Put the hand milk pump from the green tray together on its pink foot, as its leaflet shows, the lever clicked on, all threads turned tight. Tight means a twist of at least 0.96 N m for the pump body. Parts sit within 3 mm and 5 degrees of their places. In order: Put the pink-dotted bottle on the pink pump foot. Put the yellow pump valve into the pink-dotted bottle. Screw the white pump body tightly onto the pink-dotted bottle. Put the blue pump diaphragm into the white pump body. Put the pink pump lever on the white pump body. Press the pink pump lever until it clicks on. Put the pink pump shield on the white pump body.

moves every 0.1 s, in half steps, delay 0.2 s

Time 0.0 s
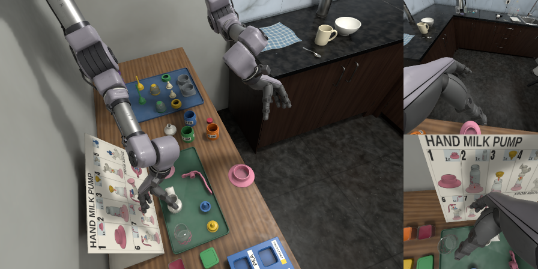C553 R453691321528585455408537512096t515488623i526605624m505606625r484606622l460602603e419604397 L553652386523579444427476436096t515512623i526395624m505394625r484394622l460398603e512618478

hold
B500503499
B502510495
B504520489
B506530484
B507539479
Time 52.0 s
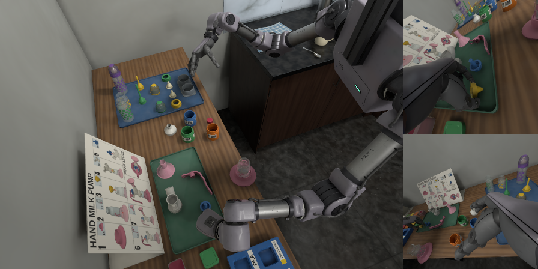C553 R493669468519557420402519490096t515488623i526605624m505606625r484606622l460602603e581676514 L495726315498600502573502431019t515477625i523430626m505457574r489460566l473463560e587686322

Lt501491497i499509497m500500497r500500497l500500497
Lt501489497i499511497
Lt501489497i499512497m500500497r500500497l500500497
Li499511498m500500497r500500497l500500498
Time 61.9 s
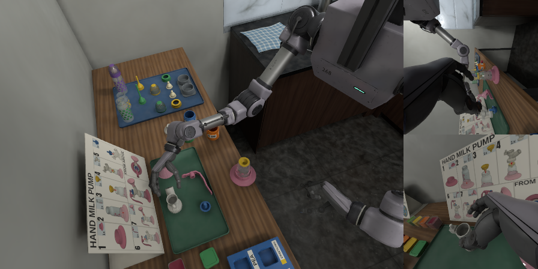C553 R456707343528557423406500466062t515508625i524585626m505585625r486586622l464586609e539684425 L568691325417555509504522402036t515489624i524419625m505456574r489460566l473462559e684680315

R508524478
R506518482
R504514489
R502506496
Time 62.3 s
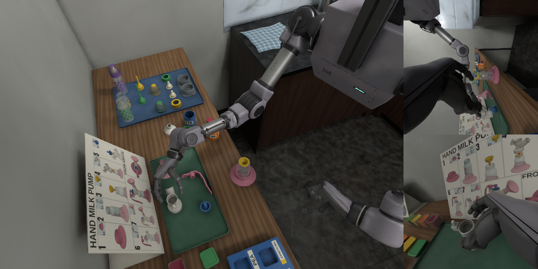C553 R458712338527557422406500467062t515508625i524585626m505585625r486586622l464586609e540683422 L568691324417555509504522402036t515489624i524419625m505456574r489460566l473462559e684680315

hold
R500500500t500501500m500498500r500498500l500498500
Rt500505500i500497500m500495500r500495500l501495500
Rm500495500
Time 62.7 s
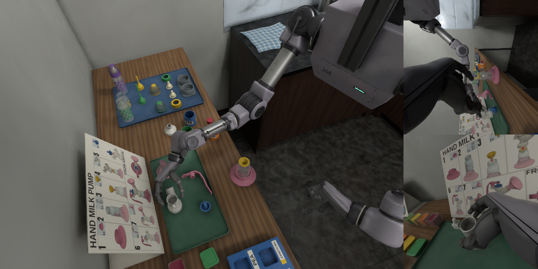C553 R458713337527557422406500467062t515508625i524585626m505585625r486586622l464586609e540683422 L568691325417555509504522402036t515489624i524419625m505456574r489460566l473462559e684680315

Rt500504500i500496500m500495500r500495500l501496500
Rt500504500i500496500m500495500r500495500l501496500
Rt500504500i500496500m500495500r500495500l501496500
Rt500504500i500495500m500495500r500495500l501496500
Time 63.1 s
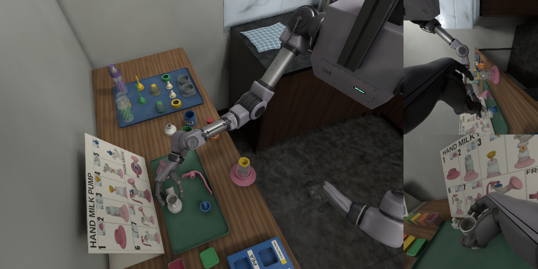C553 R458713337527557422406500467052t515513625i524581626m505579625r486580622l465580609e540683422 L568691324417555509504522402036t515489624i524419625m505456574r489460566l473462559e684680315

Rt500504500i499495500m500495500r500495500l501496500
Rt500504500i499494500m500495500r500495500l501496500
Rt500504500i499494500m500495500r500495500l501496500
Rt499500500i499493500m500499500r500495500l501495500
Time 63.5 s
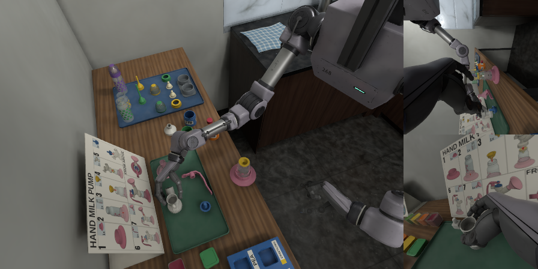C553 R458713337527557422406500467041t515518625i523575626m505573625r487574622l466575609e540683422 L568691324417555509504522402036t515489624i524419625m505456574r489460566l473462559e684680315

Ri499493500r500495500l501495500
Rt500510499i500495499m500497499r500495500l501495500
Rt503530492i499487496m500492497l501496500
Rt505544483i498479492m500488496
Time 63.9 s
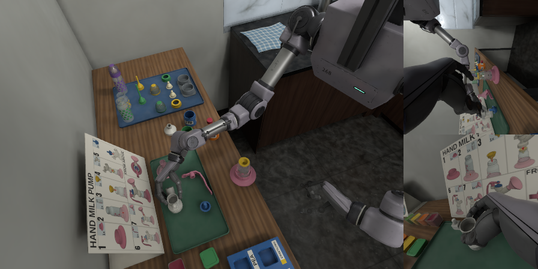C553 R458713337527557422406500467039t515517625i522569626m505571626r487567622l467569609e540683422 L568691324417555509504522402036t515489624i524419625m505456574r489460566l473462559e684680315

Rt504535488i498481494m500489497
Rt503533489r500499500l500497499
Rt503532489m500488496
hold
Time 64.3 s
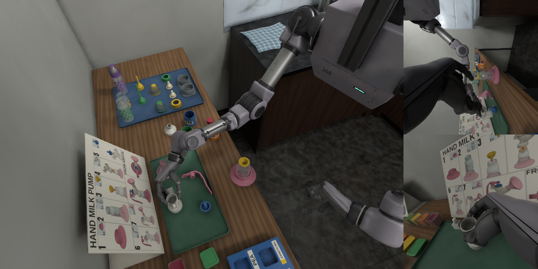C553 R458713337527557422406500467034t515522624i523570626m505572625r488565622l468567610e540683422 L568691324417555509504522402036t515489624i524419625m505456574r489460566l473462559e684680315

Rl500499500
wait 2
Lt500502500i500496501m500500504
Lt500510501i501489502m500496522
Lt500518500i502483500m500475542
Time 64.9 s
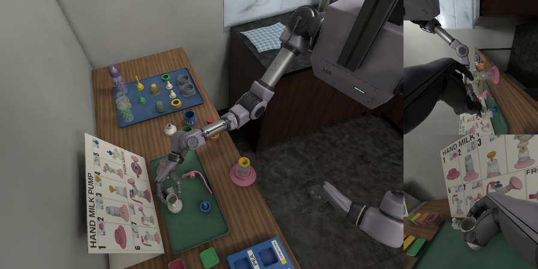C553 R458713337527557422406500467034t515522624i523570626m505571625r488565622l468567609e540683422 L568691324417555509504522402037t515489624i524418626m505457575r489460566l473462559e684680315

Lt500519499i502484499m500451543
Lt500513498i501487497m500444526
Lm500465507
Lm500482500
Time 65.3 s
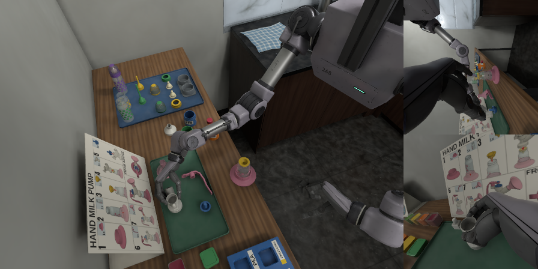C553 R458713337527557422406500467034t515522624i523570626m505571625r488565622l468567609e540683422 L568691324417555509504522402090t515510624i526397625m505412625r489460566l473462559e684680315

Li500499500
R500496500
R500474500
R500450500
